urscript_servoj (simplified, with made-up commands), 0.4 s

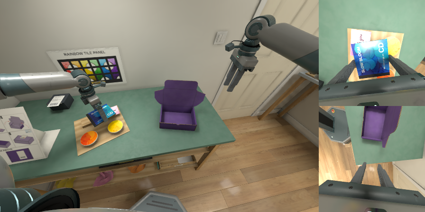R joints 95 39 -80 85 93 -104 -48, 674 -273 302, -1 0 -100, 100 7 -1, 44. L joints 99 67 -116 106 88 -73 2, 539 453 104, 0 1 -100, -59 -81 -1, 124. Torso joints 733. Base. Head 9 46. Camera 136 13 659, 69 10 -72, 15 -99 0
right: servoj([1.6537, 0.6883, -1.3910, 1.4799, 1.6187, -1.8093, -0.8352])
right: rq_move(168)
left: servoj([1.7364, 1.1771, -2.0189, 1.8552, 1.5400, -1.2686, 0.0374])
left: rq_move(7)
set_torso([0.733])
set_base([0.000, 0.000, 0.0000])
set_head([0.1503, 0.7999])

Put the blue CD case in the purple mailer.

right: servoj([1.6566, 0.6888, -1.3898, 1.4805, 1.6206, -1.8118, -0.8345])
left: servoj([1.7220, 0.9581, -1.9965, 1.9162, 1.5481, -1.2533, 0.5112])
left: rq_move(27)
set_torso([0.731])
set_base([0.000, 0.000, 0.0001])
set_head([0.1478, 0.7995])
